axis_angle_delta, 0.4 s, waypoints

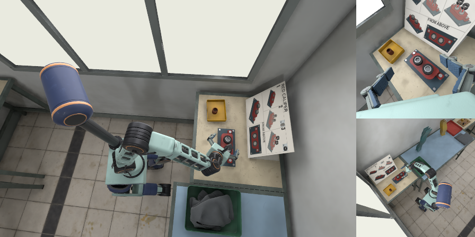R 574 96 187, 44 55 -71, 77 -64 -2, 138. Camera 353 -155 1212, -4 37 -93, 100 -3 -5

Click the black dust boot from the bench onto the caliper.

done
